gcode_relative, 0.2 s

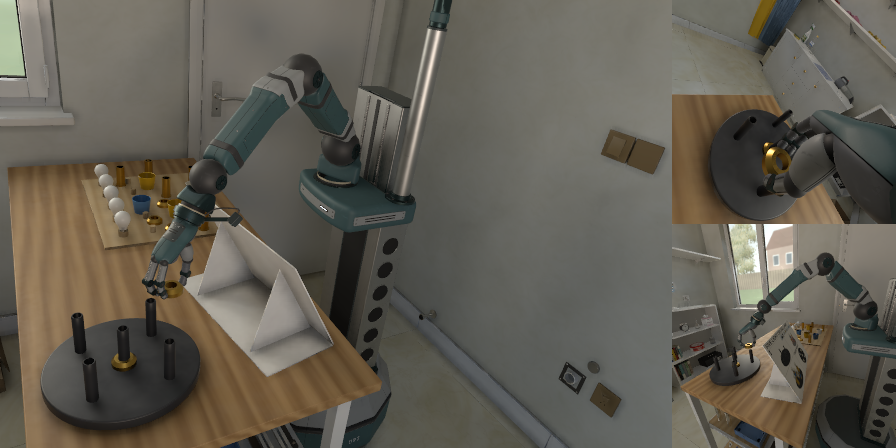R 642 331 175, -1 -1 -100, 88 48 -1, 40, tips 15 18 124, 21 73 125, 4 74 125. Base. Camera 869 1206 796, -51 -74 -44, -85 50 14

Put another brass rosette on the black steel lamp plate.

G91 G1 X12.3 Y46.3 Z-3.8 A0.0 B0.1 C2.8 S25.7
